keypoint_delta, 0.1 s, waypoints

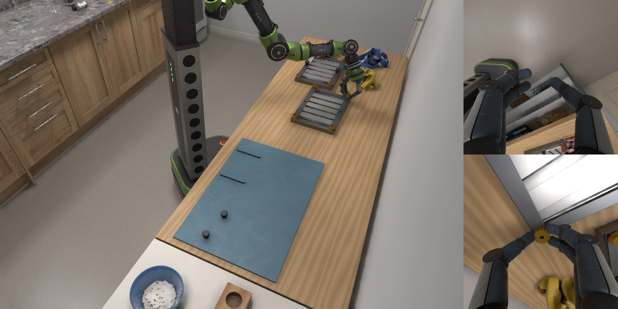R 591 998 1477, -1 100 2, -64 -2 77, 17, tips 0 -17 144, 12 17 145, -12 17 146. L 151 906 2306, 0 100 0, 93 0 37, 30, tips 0 24 145, 12 -23 146, -12 -23 147. Base. Camera 1904, 0 69 72, 100 0 0

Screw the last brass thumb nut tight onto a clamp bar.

R500499501473499504531501489t500508497i500495499m500495498 L499500499496499500505499503t500499500i500500500m500501500 B500500500
